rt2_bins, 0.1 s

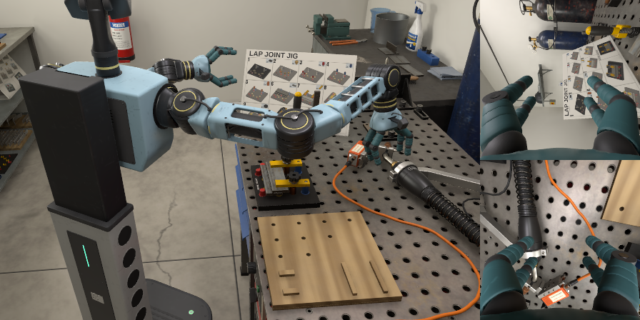R 328 -712 159, -4 -24 -97, -66 73 -15, 75, tips 19 -46 131, 19 45 131, -19 45 131, -19 -45 131. L 459 -159 294, 71 -70 -2, -4 -1 -100, 79, tips 19 48 131, 19 -48 131, -19 -47 131, -19 47 131. Base. Camera -770 -780 777, 77 37 -53, 43 -90 -1

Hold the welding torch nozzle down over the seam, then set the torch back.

1 128 128 128 128 128 128 85 128 128 128 128 128 128 128 128 128 128 128 128 128 128 128 128 128 128 74 128 128 128 128 128 128 128 128 128 128 128 128 128 128 128
